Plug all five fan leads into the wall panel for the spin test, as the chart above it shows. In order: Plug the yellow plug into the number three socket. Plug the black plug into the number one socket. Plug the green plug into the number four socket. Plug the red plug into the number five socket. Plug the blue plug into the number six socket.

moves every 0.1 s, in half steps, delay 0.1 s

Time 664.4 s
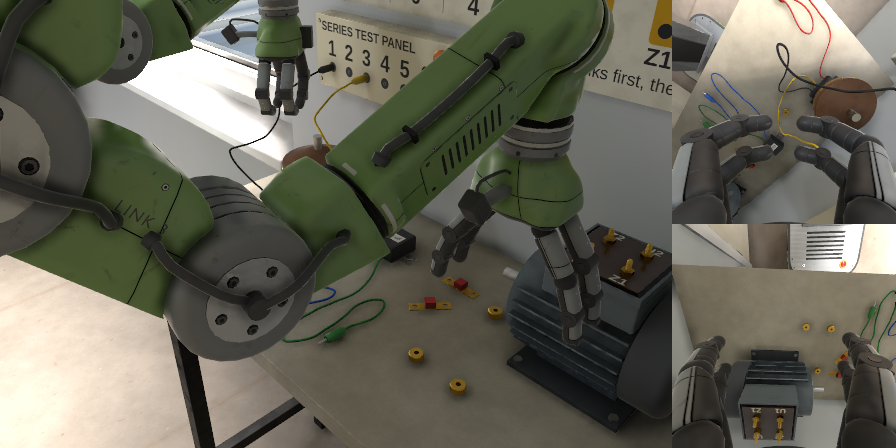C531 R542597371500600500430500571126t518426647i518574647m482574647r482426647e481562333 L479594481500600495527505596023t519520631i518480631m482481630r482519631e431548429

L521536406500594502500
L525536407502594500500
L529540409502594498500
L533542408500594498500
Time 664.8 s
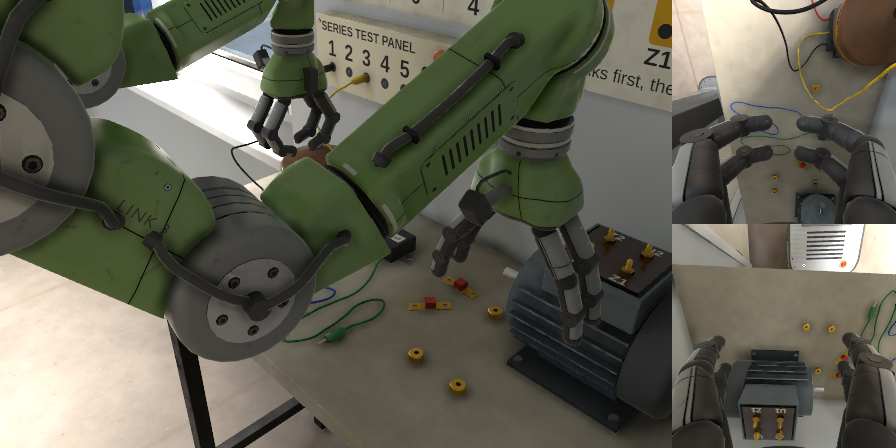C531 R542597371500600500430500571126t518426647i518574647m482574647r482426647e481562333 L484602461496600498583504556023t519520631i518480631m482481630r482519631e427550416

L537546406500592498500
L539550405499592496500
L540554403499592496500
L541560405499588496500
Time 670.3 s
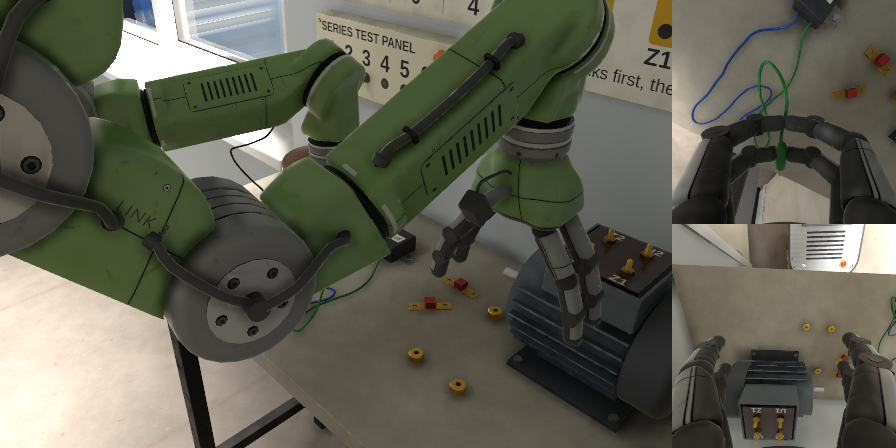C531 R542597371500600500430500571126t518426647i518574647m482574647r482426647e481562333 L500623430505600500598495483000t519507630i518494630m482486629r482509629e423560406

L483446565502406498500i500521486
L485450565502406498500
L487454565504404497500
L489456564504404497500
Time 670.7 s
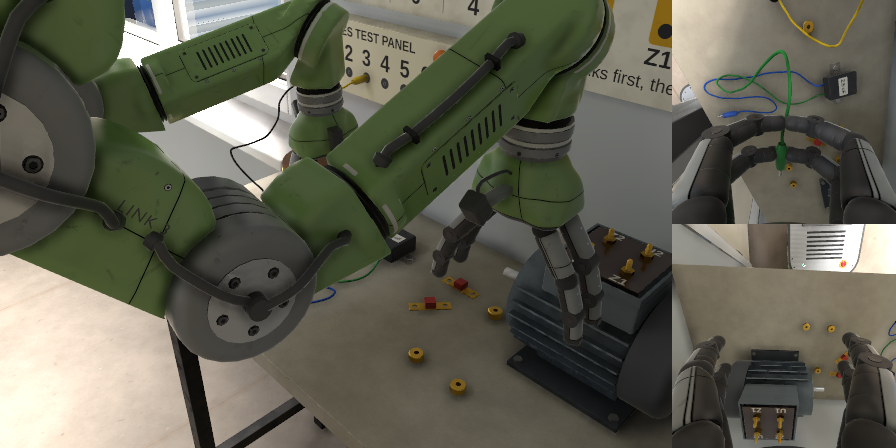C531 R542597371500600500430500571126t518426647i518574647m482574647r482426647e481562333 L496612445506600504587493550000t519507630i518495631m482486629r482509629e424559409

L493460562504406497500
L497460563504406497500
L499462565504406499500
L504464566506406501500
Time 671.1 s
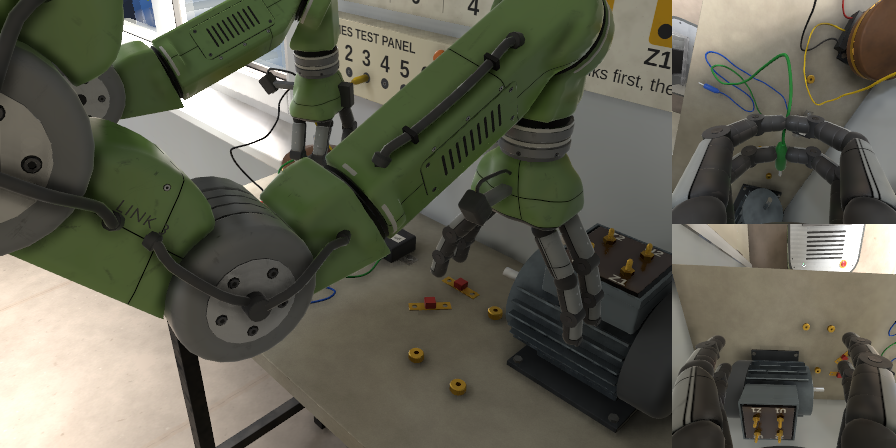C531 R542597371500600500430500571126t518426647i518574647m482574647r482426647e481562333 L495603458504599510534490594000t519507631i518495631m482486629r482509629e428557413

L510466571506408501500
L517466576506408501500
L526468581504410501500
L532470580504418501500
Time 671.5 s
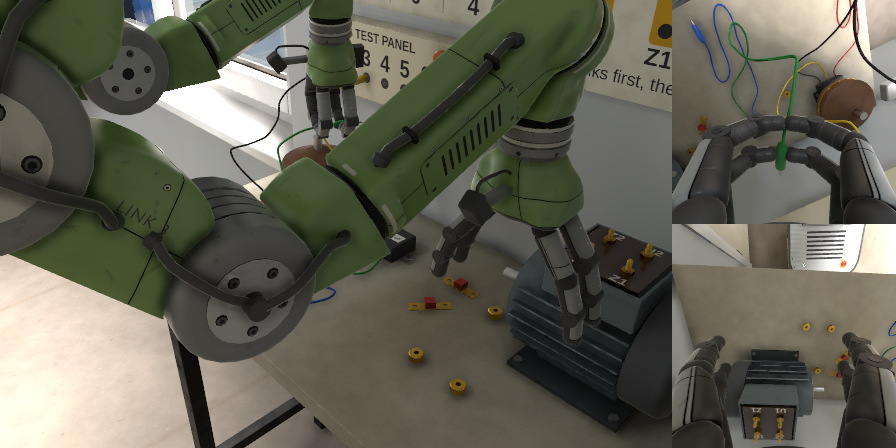C531 R542597371500600500430500571126t518426647i518574647m482574647r482426647e481562333 L497596474495599513467486593000t519507631i518495631m482486629r482509629e439553423

L534476570504446501500
L533482558504474499500
L524488537502492498500i500521485
L515492518
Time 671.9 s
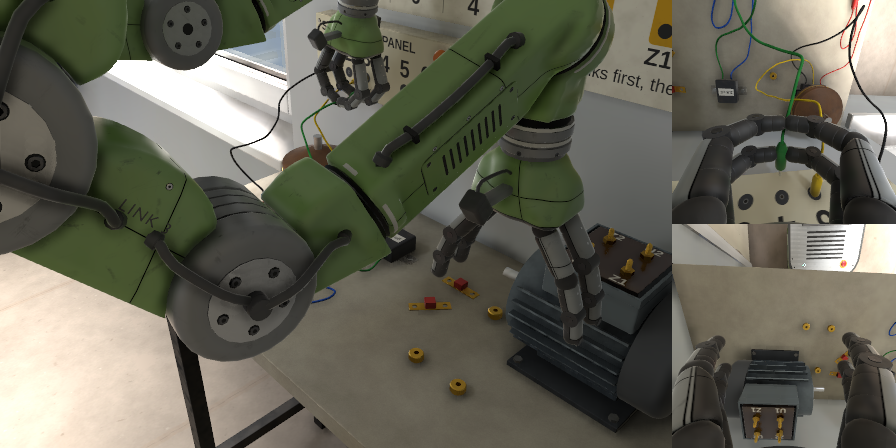C531 R542597371500600500430500571126t518426647i518574647m482574647r482426647e481562333 L504591489488599511431484571000t519507631i518495631m482486629r482509629e452545436

L507496505
L500498500
hold
hold
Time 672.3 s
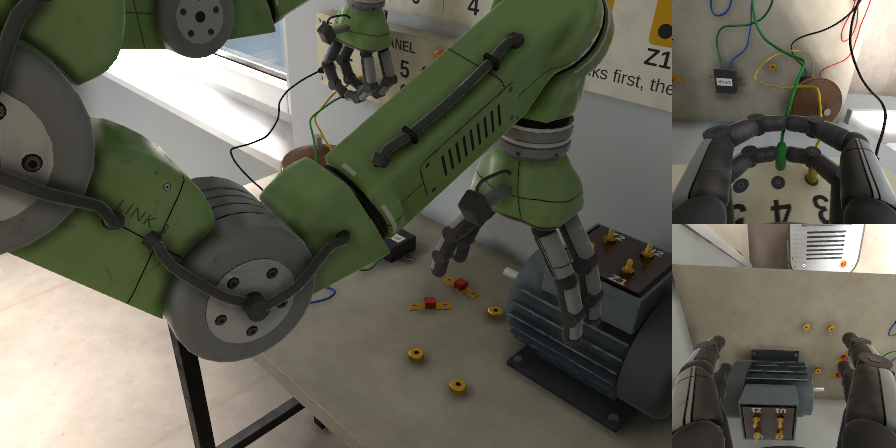C531 R542597371500600500430500571126t518426647i518574647m482574647r482426647e481562333 L507590492489599511431484570000t519507630i518495631m482486629r482509629e454543438

hold
Lt500488492r500482489
hold
hold
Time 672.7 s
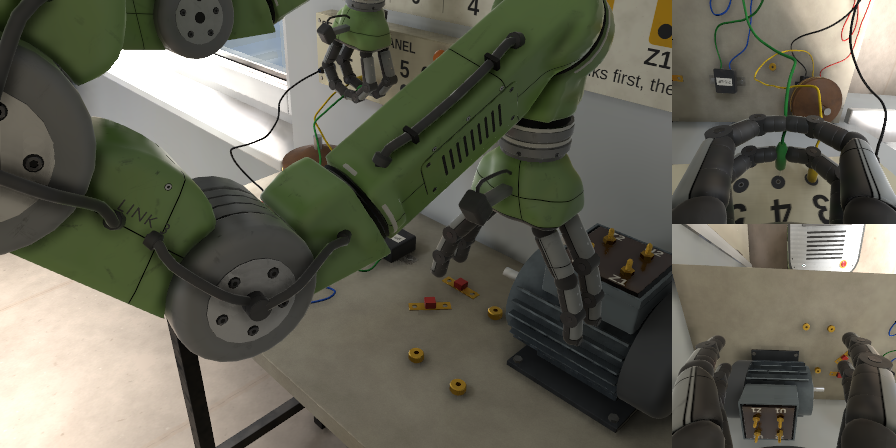C531 R542597371500600500430500571126t518426647i518574647m482574647r482426647e481562333 L507591492489599511431484570000t519506630i518497630m482486629r482509629e454543438

hold
hold
hold
hold
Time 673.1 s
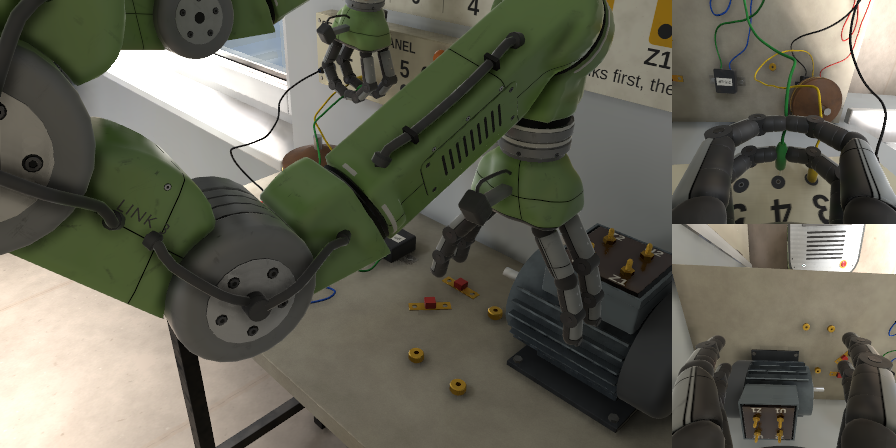C531 R542597371500600500430500571126t518426647i518574647m482574647r482426647e481562333 L507590492489599511431484570000t519506630i518496630m482486629r482509629e454543438

hold
L505498505500502500500
L512500512498504502500
L512502512
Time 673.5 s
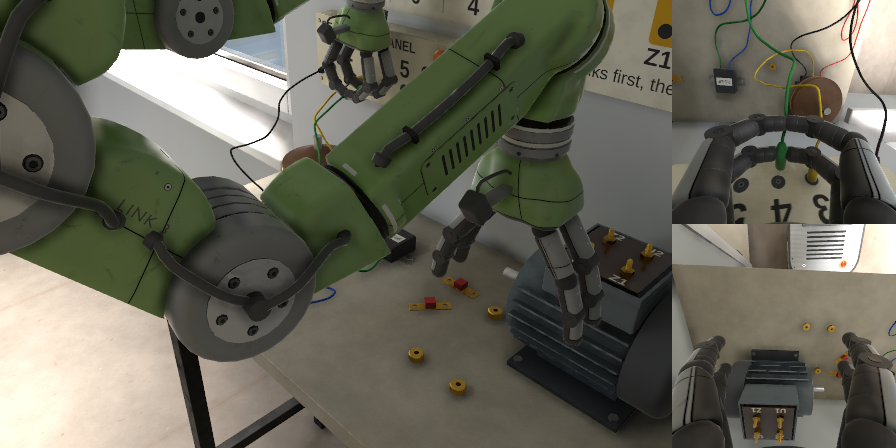C531 R542597371500600500430500571126t518426647i518574647m482574647r482426647e481562333 L507590493489599511431484571000t519506630i518496630m482486629r482509629e455543438

L509504509500500500500
L507502505
L505500503
L503498504
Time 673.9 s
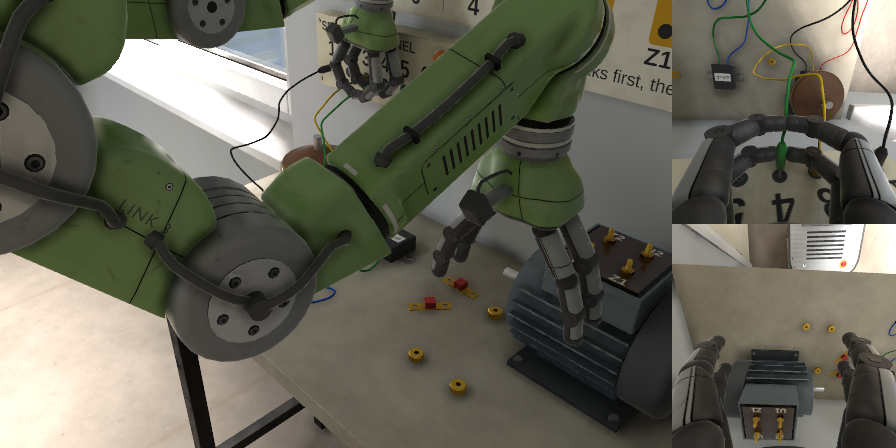C531 R542597371500600500430500571126t518426647i518574647m482574647r482426647e481562333 L510591495488599511432484572000t519506630i518496630m482486629r482509629e457541440

L503498504m500519489
L503498504
hold
hold
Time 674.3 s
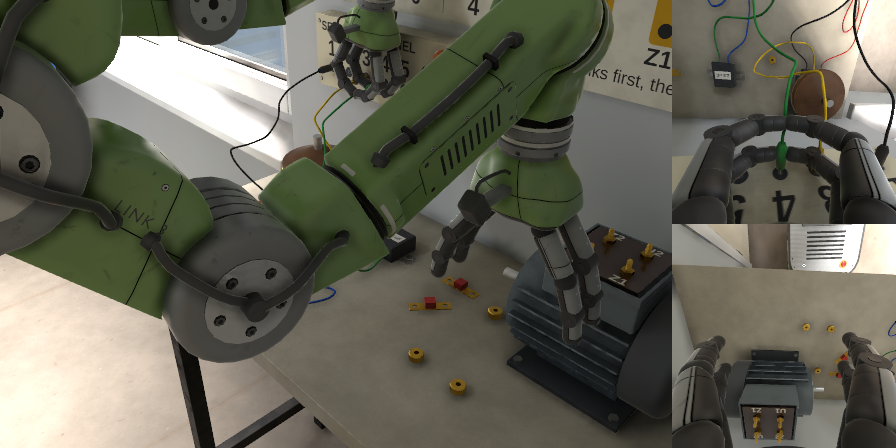C531 R542597371500600500430500571126t518426647i518574647m482574647r482426647e481562333 L510591495488599511432484572000t519507631i518496631m482486629r482509629e458541441

hold
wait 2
L503498504t500485489i500523482m500522487r500479487
L505498505t500483487i500525479m500524485r500477484
L507498507m500524484r500477483
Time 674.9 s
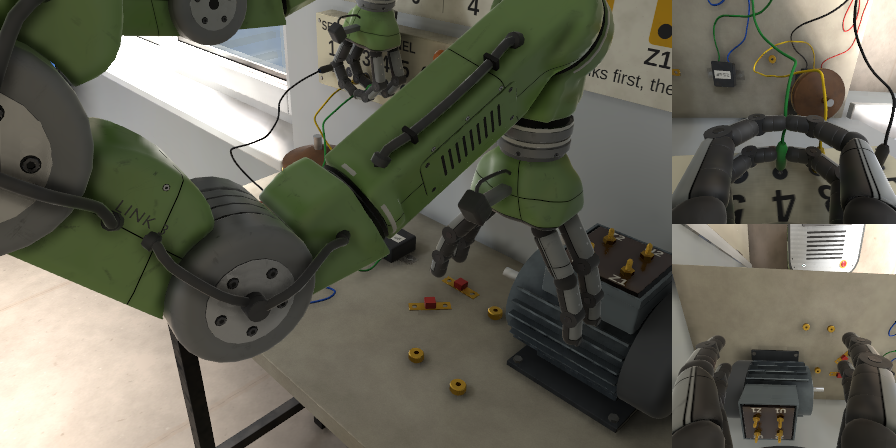C531 R542597371500600500430500571126t518426647i518574647m482574647r482426647e481562333 L511591496488599511432484572000t519507631i518496631m482486629r482509629e458540441

L507498509m500524484r500476483
L509496509t499483486
L512496510
L512496512
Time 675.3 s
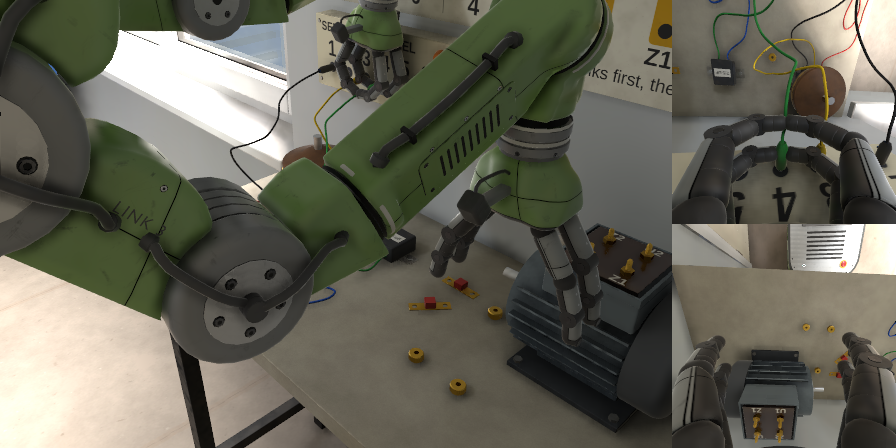C531 R542597371500600500430500571126t518426647i518574647m482574647r482426647e481562333 L511592496488599511432484572000t519506631i518496631m482487629r482509629e460539442

L510498511
L507498509i500526478
hold
hold
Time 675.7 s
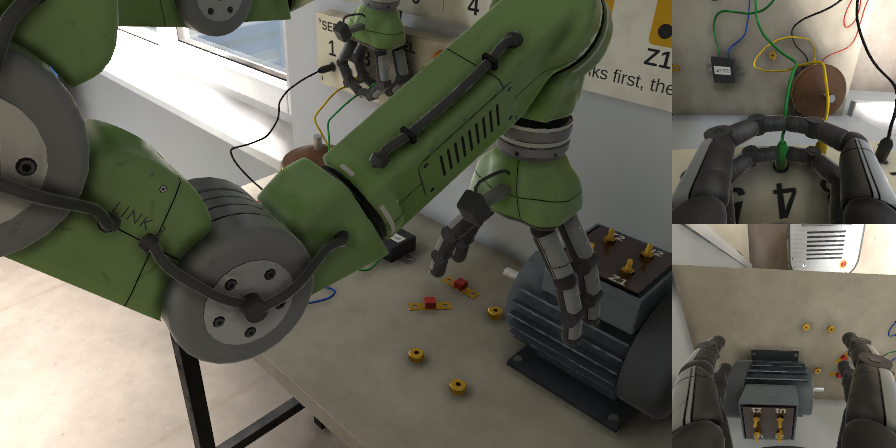C531 R542597371500600500430500571126t518426647i518574647m482574647r482426647e481562333 L512592497488599511432484572000t518506630i518496631m482487629r482509629e460539443

hold
L503498504t500483487i500525479r500477484
L500498500t500489491i500517486m500518489r500483489
L500498500t500502497i500500495m500505497r500498497
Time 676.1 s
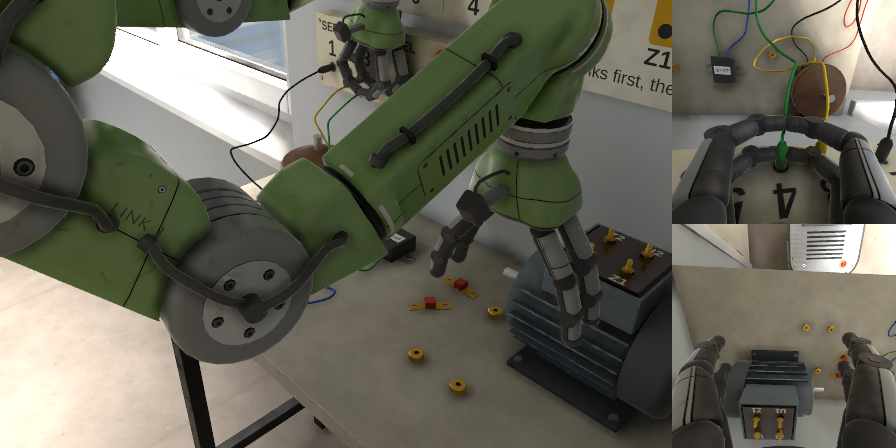C531 R542597371500600500430500571126t518426647i518574647m482574647r482426647e481562333 L512591497489599511432484572000t518506630i518496631m482487629r482509629e460539443

L498496500t500511500i500487499m500495501r500508501
L495492497t500513501i500485500m500494502r500510502
L489486492t500512502i500485502m500493502r500510502
L471482478t500504500i500493501m500496501r500505501
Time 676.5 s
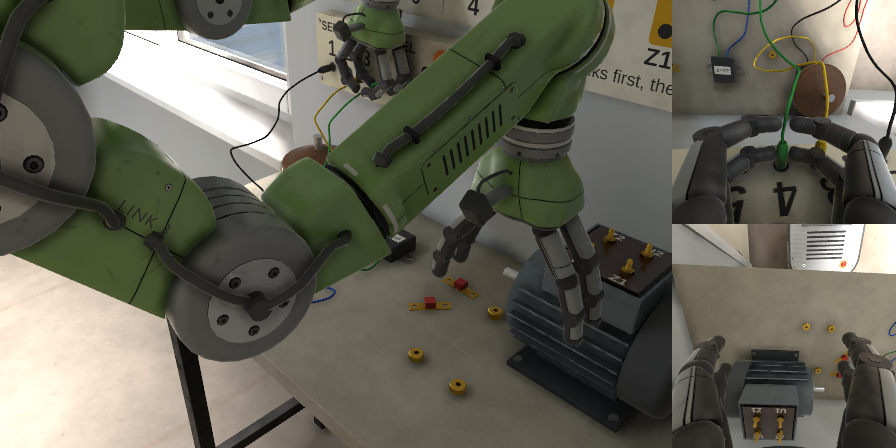C531 R542597371500600500430500571126t518426647i518574647m482574647r482426647e481562333 L512591497489599511432484572013t518515630i518487629m482484630r482515630e460539442

L451480467500504500500i500499500m500499500r500501500
L425488460498524500500t500499500i500501500
L403496462498550500500
L388508470496574501500
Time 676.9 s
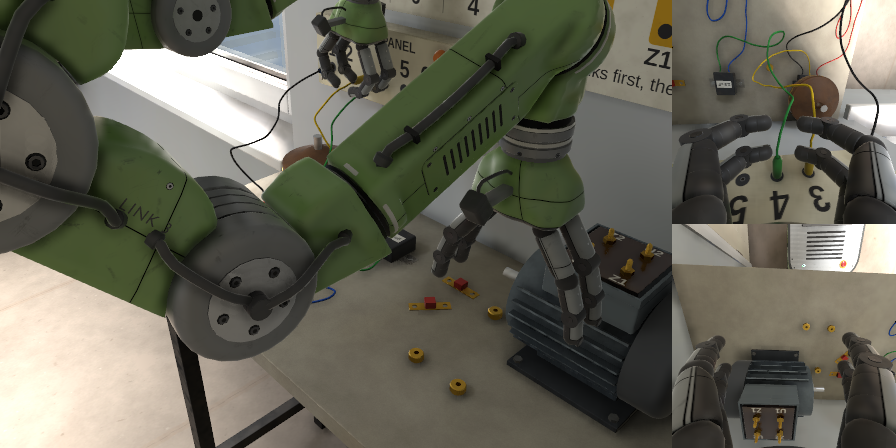C531 R542597371500600500430500571126t518426647i518574647m482574647r482426647e481562333 L503588491490599512437485576023t518520630i518480630m482480631r482520631e451544436

L386518478494590501500
L391526490494598501500
L398530497494600503500
L405534502495600505500
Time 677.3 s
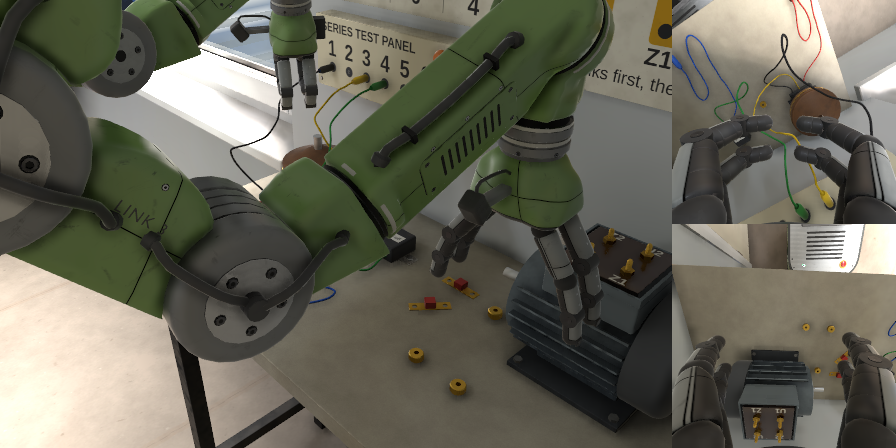C531 R542597371500600500430500571126t518426647i518574647m482574647r482426647e481562333 L478591487500599513502487599023t518520631i518481630m482480631r482519630e427552423

L414534505495598505500
L420536508497598505500
L425540509497598505500
L426544509497598505500
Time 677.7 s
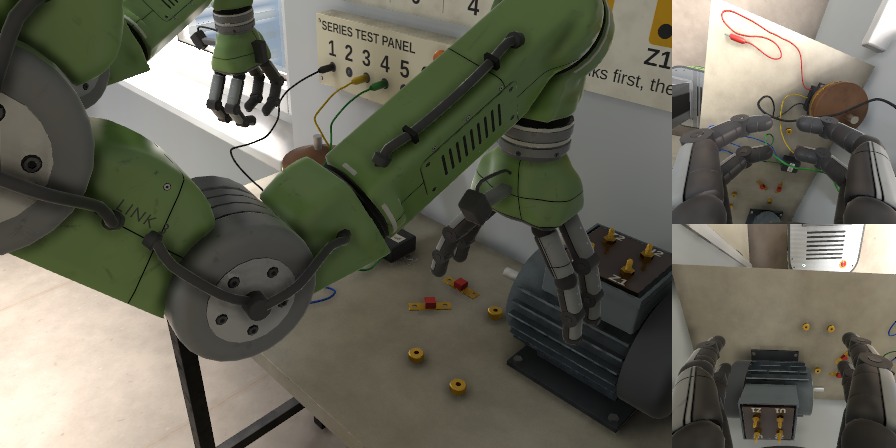C531 R542597371500600500430500571126t518426647i518574647m482574647r482426647e481562333 L462598488505600508561491579023t518519631i518481630m482480631r482519630e419553419

L430546508499598504500
L435550510501600504500
L437556509501600506500
L438562507501598506500
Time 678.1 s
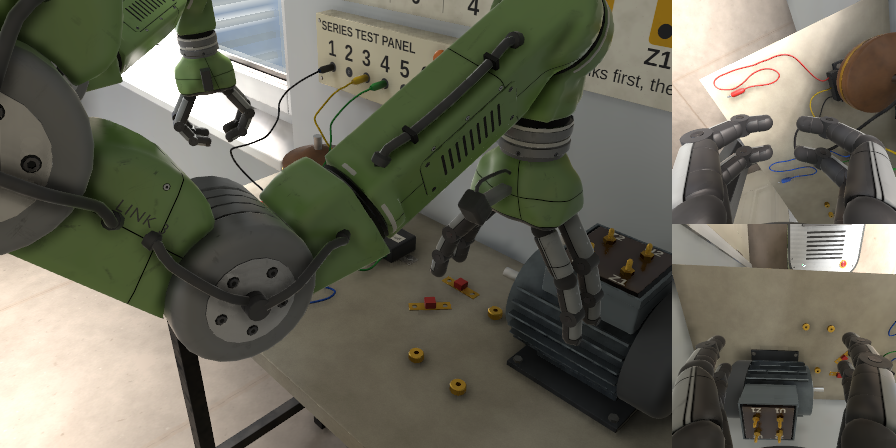C531 R542597371500600500430500571126t518426647i518574647m482574647r482426647e481562333 L447608490506600502598494518023t518519631i518481630m482480631r482519630e415553417

L440570505503598506500
L446580504503596504500
L454586503503588504500
L468580501505570503500
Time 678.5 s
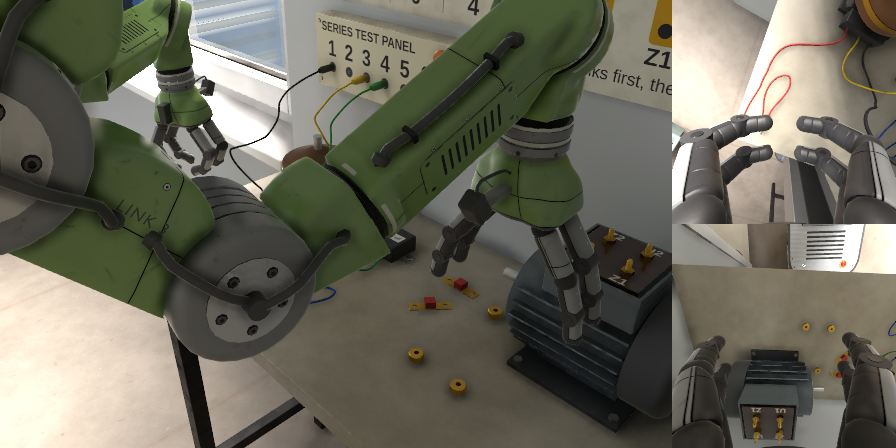C531 R542597371500600500430500571126t518426647i518574647m482574647r482426647e481562333 L435624491503600499586497449023t518519631i518481630m482480631r482519630e413555417

L482568499504550501500
L492548499504526499500
L495530497502510500500
L498512498
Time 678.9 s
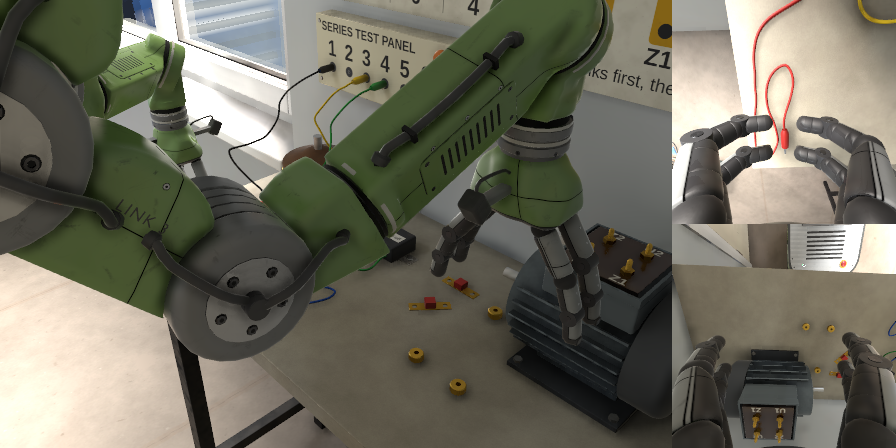C531 R542597371500600500430500571126t518426647i518574647m482574647r482426647e481562333 L430638491502600500561499420023t518519631i518481630m482480631r482519630e412559418

hold
L500498498
hold
L497502496500498500500
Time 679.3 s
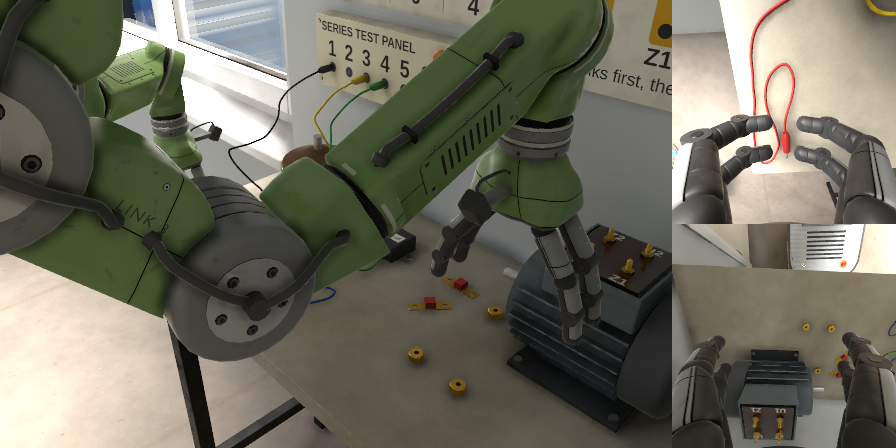C531 R542597371500600500430500571126t518426647i518574647m482574647r482426647e481562333 L430640491502600501560499420023t518519631i518481630m482480631r482519630e412559418

L491516491500494500500
L484530486500490500500
L488534488502492500500
L495532495
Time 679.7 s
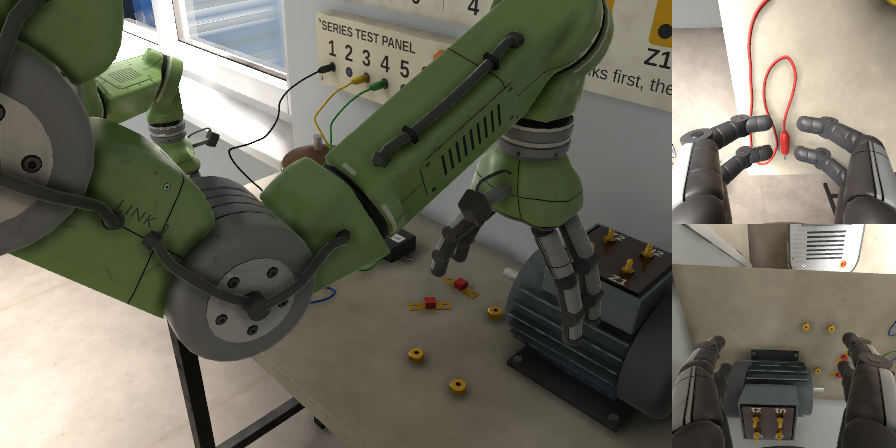C531 R542597371500600500430500571126t518426647i518574647m482574647r482426647e481562333 L428644490501600500563499422023t518519631i518481630m482480631r482519630e412560417

L498526498
L500520498
L500508500500500500500
Li500499501
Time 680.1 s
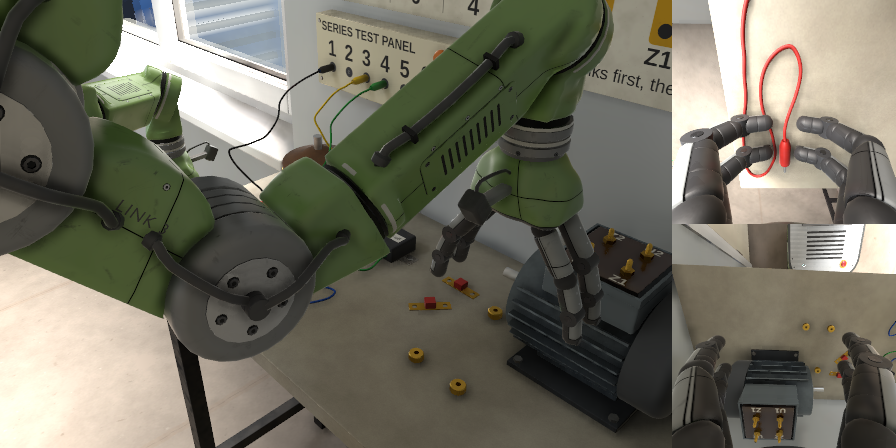C531 R542597371500600500430500571126t518426647i518574647m482574647r482426647e481562333 L428649490501600501564500423022t518519631i518481630m482480631r482519630e412562417

hold
hold
L501504496t500495500i500503501m500505500r500495500
hold
Lm500505500r500495500
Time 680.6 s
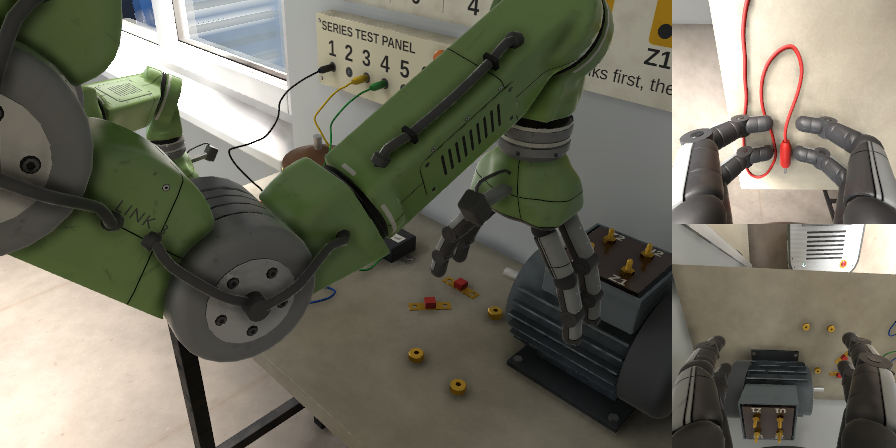C531 R542597371500600500430500571126t518426647i518574647m482574647r482426647e481562333 L428649490501600502564500423020t518517631i518482629m482483630r482517630e412562417

Lt500497500i500499501m500505500r500495500
Lt500497500m500505500r500495500
Lm500505500r500498500
Lt500497500m500501500r500501500
Lt500497500i500499501
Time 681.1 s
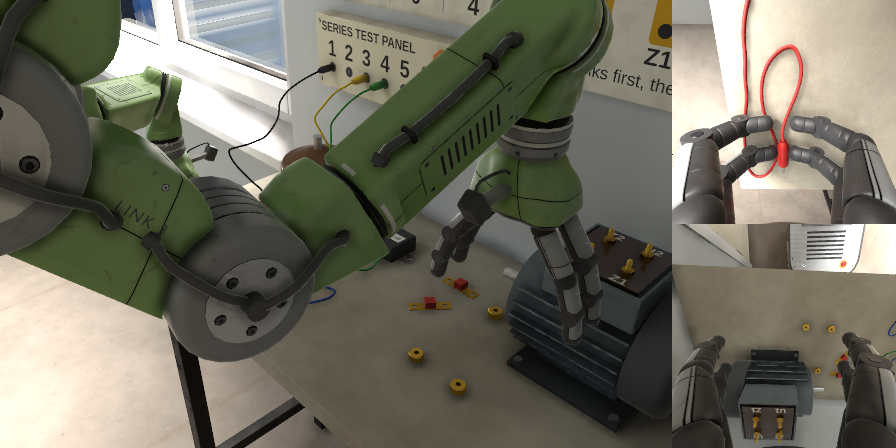C531 R542597371500600500430500571126t518426647i518574647m482574647r482426647e481562333 L428649490501600502564500423015t518512631i518481629m482486631r482513631e412562417

Lt500496500
hold
Lt500497500
Lt500497500
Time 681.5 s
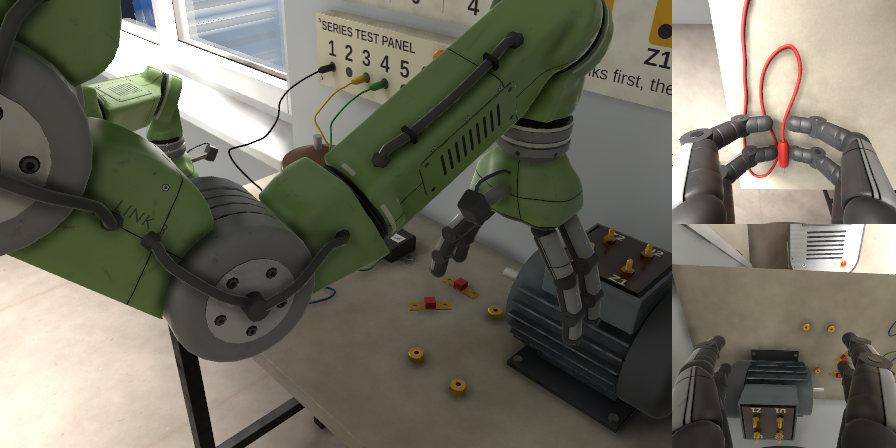C531 R542597371500600500430500571126t518426647i518574647m482574647r482426647e481562333 L428649490501600501564500423011t518508631i518481629m482486631r482514631e412562417

Lt500497500
Lt500497500
Lt500497500
Lt500497500
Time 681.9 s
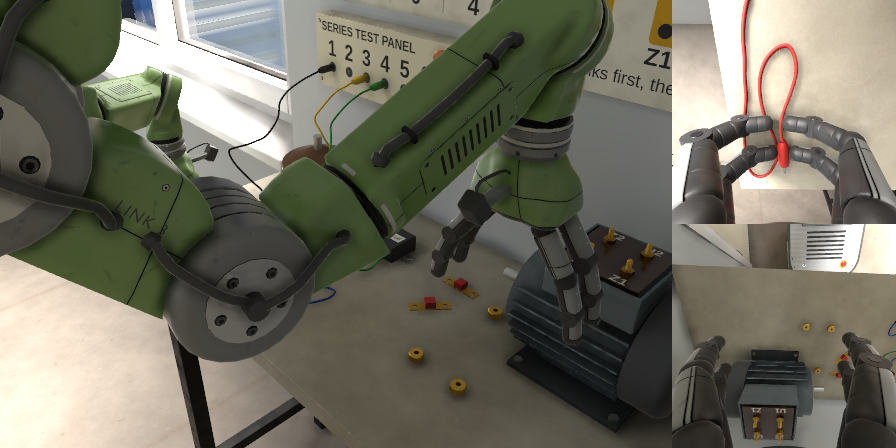C531 R542597371500600500430500571126t518426647i518574647m482574647r482426647e481562333 L428649490501600502564500423008t518505631i518481629m482486631r482514631e412562417

Lt500496500
Lt500501500i500500501r500499500
Lt500497496i500508497m500510495r500491495
Lt500492493i500516493m500517490r500483491
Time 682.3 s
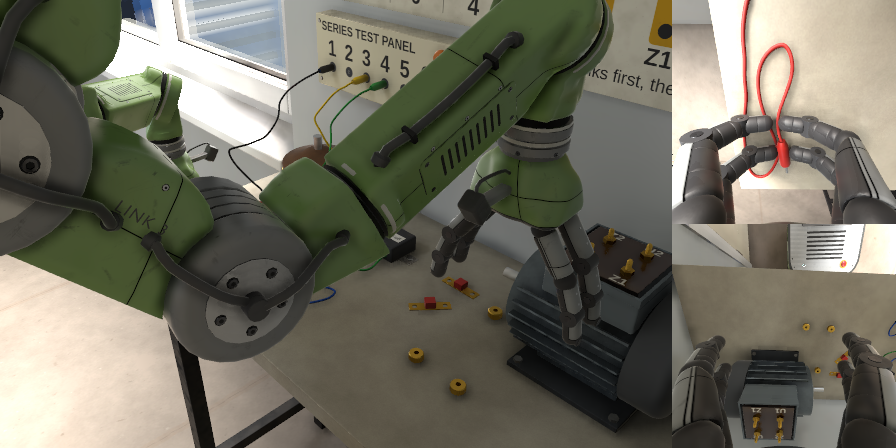C531 R542597371500600500430500571126t518426647i518574647m482574647r482426647e481562333 L428649490501600502564500423005t518502631i518481629m482486631r482514631e412562417

Lt500488491i500520490m500521486r500480487
Lt500491494i500515492m500520488r500481489
hold
Lt500491493i500515492m500521488
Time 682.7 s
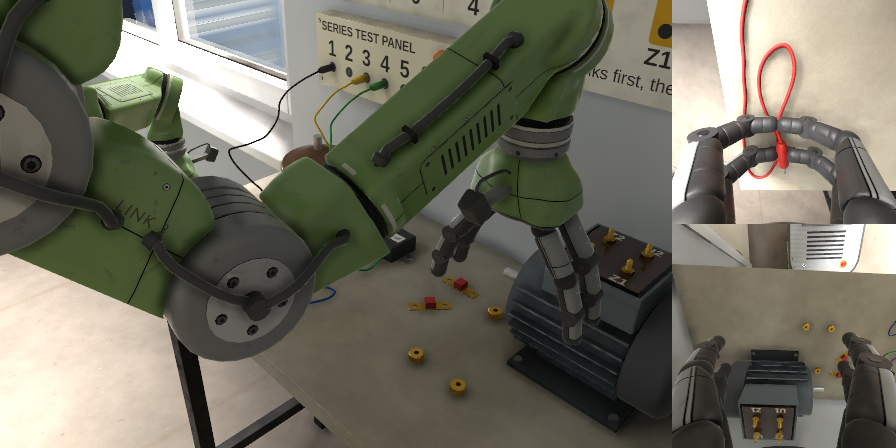C531 R542597371500600500430500571126t518426647i518574647m482574647r482426647e481562333 L428650490501600501564500423000t518500628i518487628m482487630r482510628e412562417

hold
hold
hold
hold
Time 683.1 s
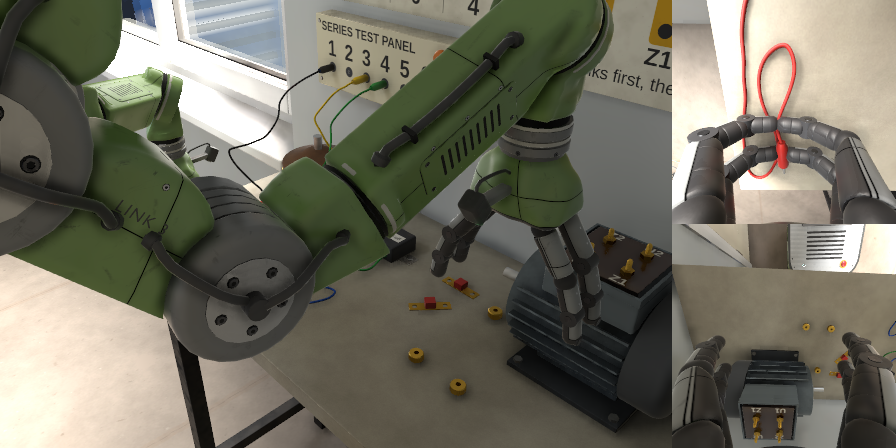C531 R542597371500600500430500571126t518426647i518574647m482574647r482426647e481562333 L428650490501600501564500423000t518500628i518487628m482487630r482510628e412562417

L499492496
L499478496
L500460500
L500450500m500521486
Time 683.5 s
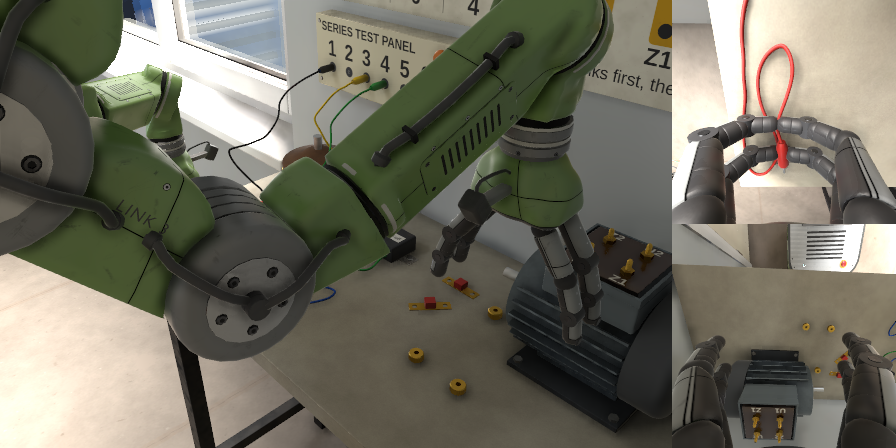C531 R542597371500600500430500571126t518426647i518574647m482574647r482426647e481562333 L428648489501600501564500423000t518500628i518487628m482488631r482510629e412562417

L500466498t500490493
hold
L498498498
Li500516491r500482489
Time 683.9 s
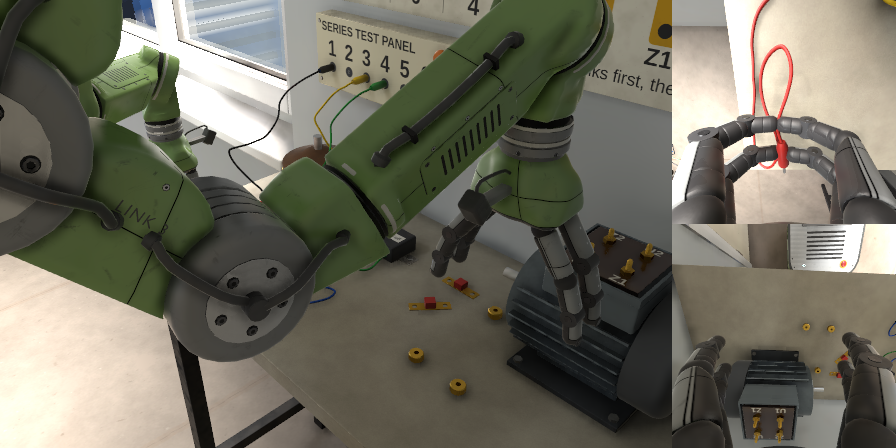C531 R542597371500600500430500571126t518426647i518574647m482574647r482426647e481562333 L428641489502600501564500423000t518500629i518487628m482488631r482510629e411560415

L500498498
L502488498
L502472500500498500500m500522486r500481489
L510450501500488500500
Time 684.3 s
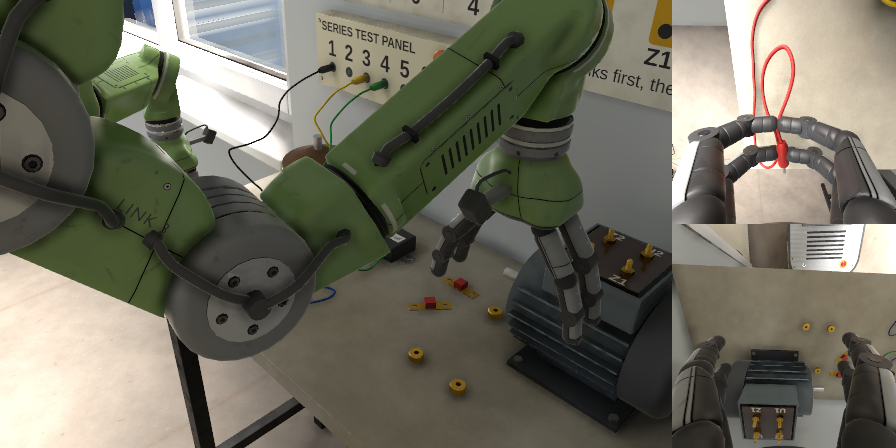C531 R542597371500600500430500571126t518426647i518574647m482574647r482426647e481562333 L428640489501600501564500423000t518500629i518487629m482488631r482510629e411560415

L522430501498472498500
L539414502498444498500
L553408500497418496500
L566414494497404494500
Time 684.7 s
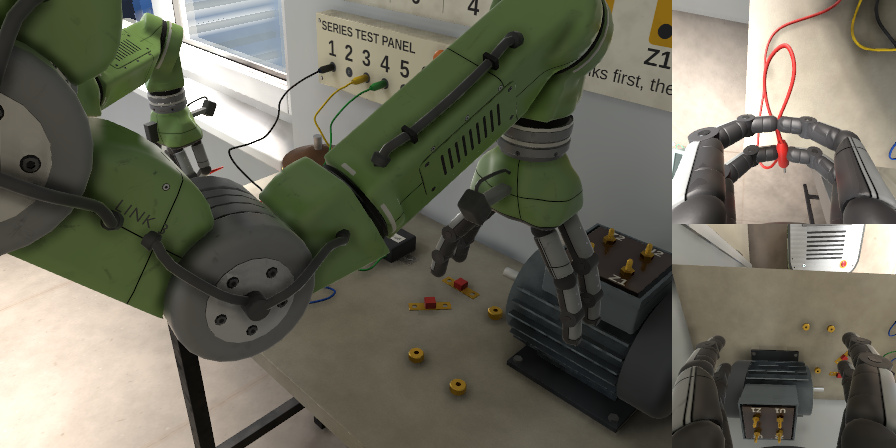C531 R542597371500600500430500571126t518426647i518574647m482574647r482426647e481562333 L433627490502600501579499439000t518500629i518487629m482488631r482510629e412556415

L572426492497400494500
L573438487499398494500
L575446485501400494500
L574454483501400496500
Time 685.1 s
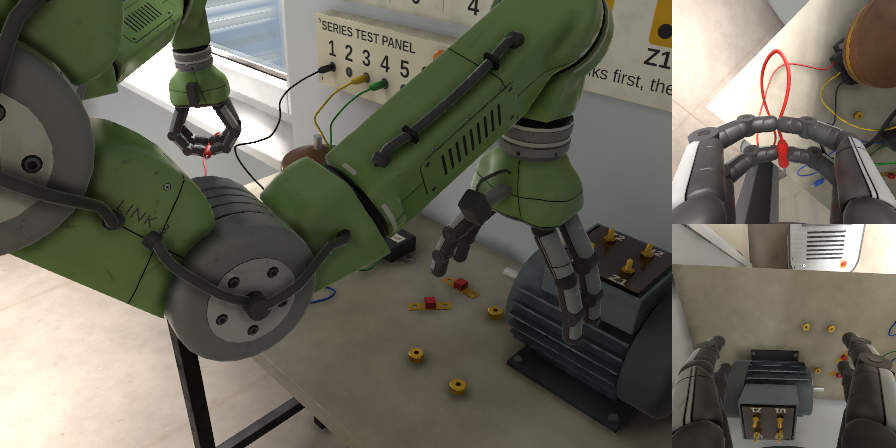C531 R542597371500600500430500571126t518426647i518574647m482574647r482426647e481562333 L448611489505600503600495507000t518500629i518487629m482488631r482510629e415554416

L576458481501398496500
L580464480503398495500
L584466480503400495500
L590468479506400497500
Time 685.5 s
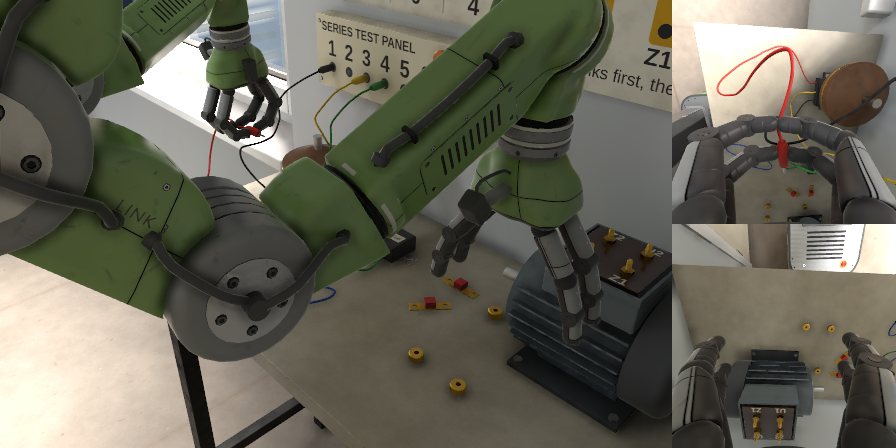C531 R542597371500600500430500571126t518426647i518574647m482574647r482426647e481562333 L464602485503600509569492572000t518500629i518487629m482488631r482510629e420555418

L594470478506400497500
L602472479504398497500
L609474484504400499500
Re500502500 L614476491504406501500e599458540
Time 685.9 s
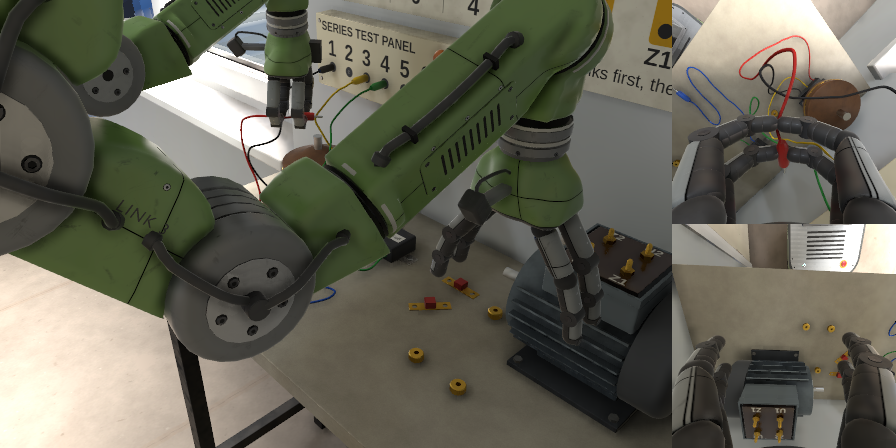C531 R542597371500600500430500571126t518426647i518574647m482574647r482426647e481562333 L484596481497599512502488599000t518500629i518487629m482488631r482510629e432554423

L613478500504416501500
L596480510504444499500
L573484518502472498500
L543490518
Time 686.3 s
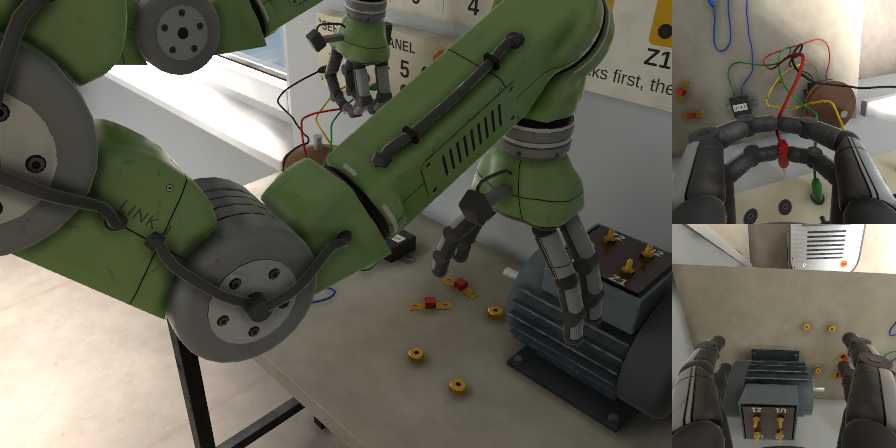C531 R542597371500600500430500571126t518426647i518574647m482574647r482426647e481562333 L508591481487599511447484584000t518500629i518487629m482488631r482510629e453545432

L520494515
L505498507
hold
L498498500502500498500
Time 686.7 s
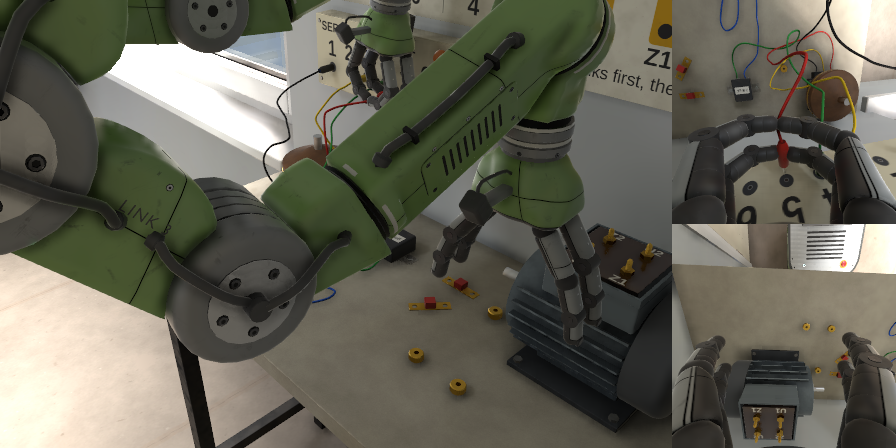C531 R542597371500600500430500571126t518426647i518574647m482574647r482426647e481562333 L515590484487599510444484581000t518500629i518487629m482488631r482510629e459541435

hold
hold
hold
hold
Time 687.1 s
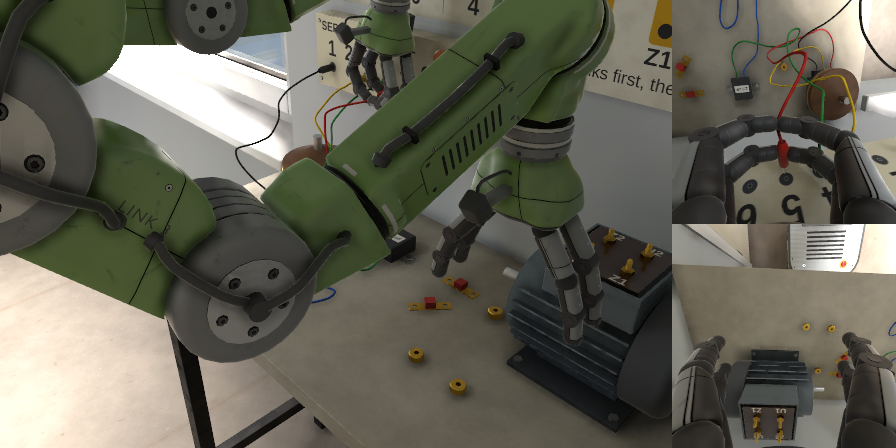C531 R542597371500600500430500571126t518426647i518574647m482574647r482426647e481562333 L515590484488599511444484581000t518500629i518487629m482488631r482510629e459542435

hold
hold
hold
hold
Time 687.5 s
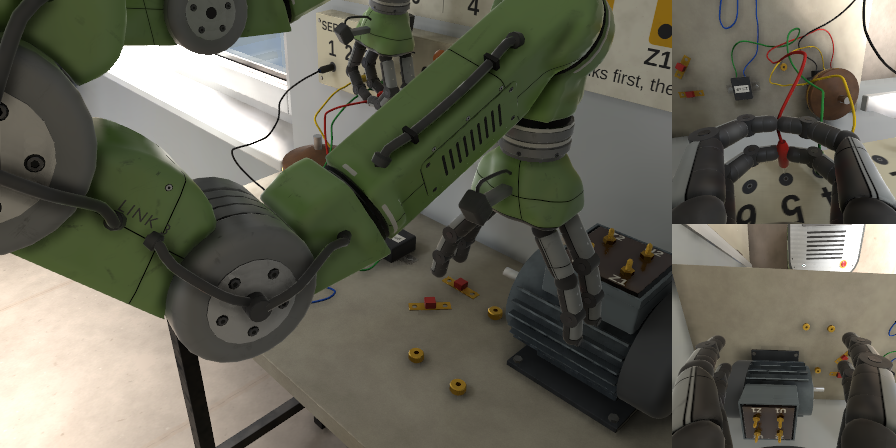C531 R542597371500600500430500571126t518426647i518574647m482574647r482426647e481562333 L515590485488599511444484581000t518500629i518486629m482488631r482510629e459542435

hold
hold
L498500500
L503502506505498493500
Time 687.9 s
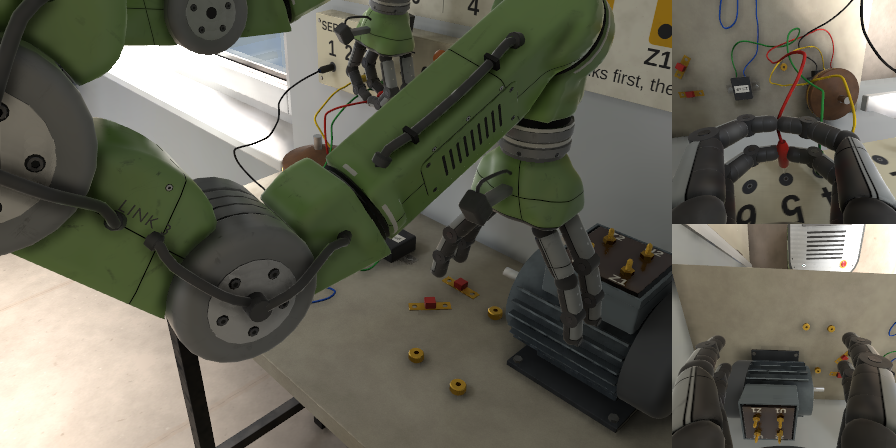C531 R542597371500600500430500571126t518426647i518574647m482574647r482426647e481562333 L515590485488599511444484581000t518500629i518486629m482488631r482510629e459542435

L509504509508498487500
L509506509507498491500
L507504507503500495500
L507502505
